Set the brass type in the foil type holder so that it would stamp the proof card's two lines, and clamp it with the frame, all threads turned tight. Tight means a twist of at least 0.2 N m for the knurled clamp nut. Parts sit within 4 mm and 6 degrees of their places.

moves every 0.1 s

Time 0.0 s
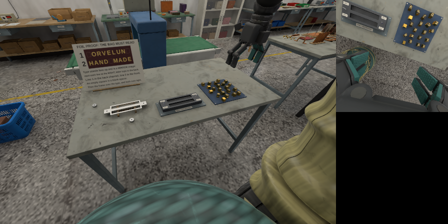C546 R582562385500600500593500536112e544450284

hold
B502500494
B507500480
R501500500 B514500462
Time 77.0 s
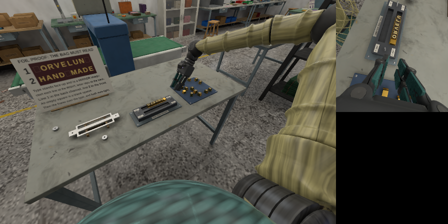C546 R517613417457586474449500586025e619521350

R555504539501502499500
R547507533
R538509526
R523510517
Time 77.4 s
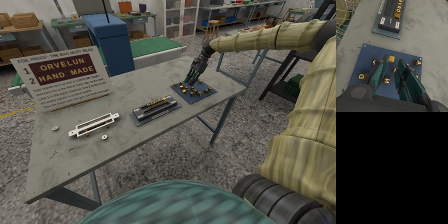C546 R537616432456586475451500587025e624527350

R511510509
hold
R500501500500501500500
R499499499
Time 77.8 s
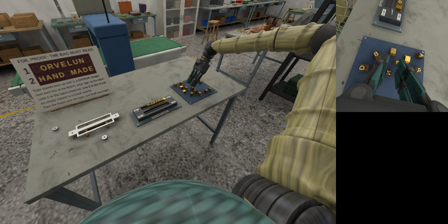C546 R540618434456586475451500587025e624529351

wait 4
R499499500
hold
hold
R499499499
hold
R500501499
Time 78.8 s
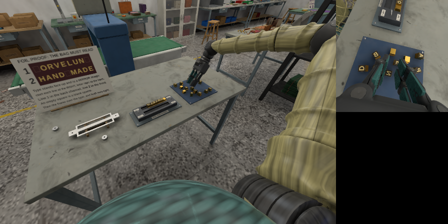C546 R540618434456586475451500587025e624529351

R500505499
R500508499501500500500
R500511499
R500510499
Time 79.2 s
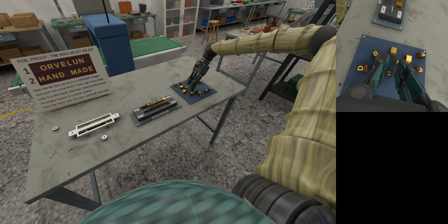C546 R540622434456587476451499587025e625530351

R499508499
R499504500
hold
hold
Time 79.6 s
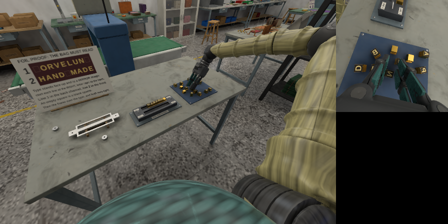C546 R540624434456587476451499587025e624530352

R500499499500500500475
hold
hold
hold
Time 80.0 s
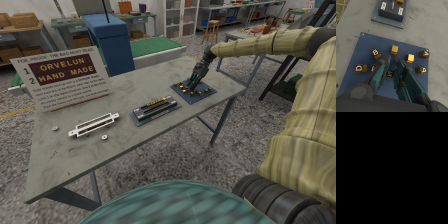C546 R540624434456587476451499587019e624530352

hold
hold
R499492500
R499484499
R496477497
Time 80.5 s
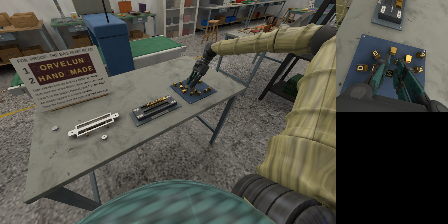C546 R540620434456587476451499587019e625529351

R491475493
R480475487
R469479479500499500500e496487497
R459487472500498500500e493487499
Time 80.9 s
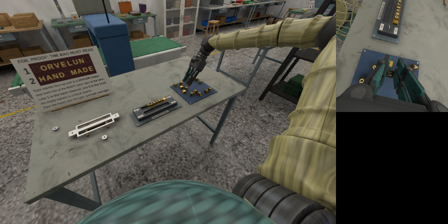C546 R530611427456587476451499587019e624524349

R453495467e489487501
R447498464499499500500e484486503
R444498461
R441499460500498500500
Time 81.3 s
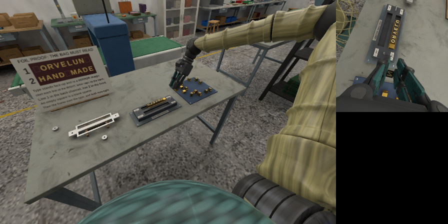C546 R507610411457587475449500586019e617517350

R441499459
R441499459500499501500
R443499460500499501500
R447501463
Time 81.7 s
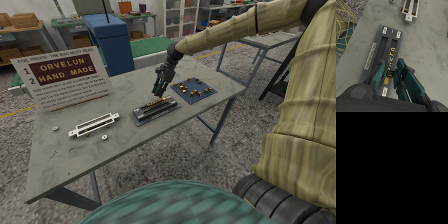C546 R483610394458587474447500585019e603509353

R451502467500499501500
R458504471499499501500
R466505476
R478505485
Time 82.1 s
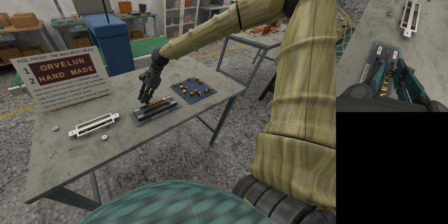C546 R466612382458587473446500584019e589504356

R489504493
R497503498
hold
hold
